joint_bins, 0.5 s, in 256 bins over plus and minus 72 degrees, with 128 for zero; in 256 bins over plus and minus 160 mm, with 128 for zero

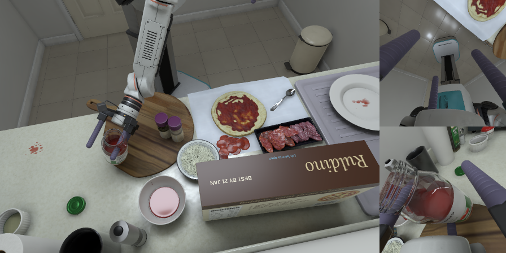R joints 129 5 -43 125 30 52 -22, 398 -741 144, 14 -95 -29, -89 -25 38, 99. L joints 154 -1 42 85 10 -90 70, 544 -48 342, 0 0 -100, 0 -100 0, 116. Torso joints 790. Camera 812 -807 777, -34 38 -86, 82 57 -7

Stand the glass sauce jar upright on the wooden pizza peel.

136 132 134 138 145 135 142 197 128 128 128 128 128 128 128 255 128
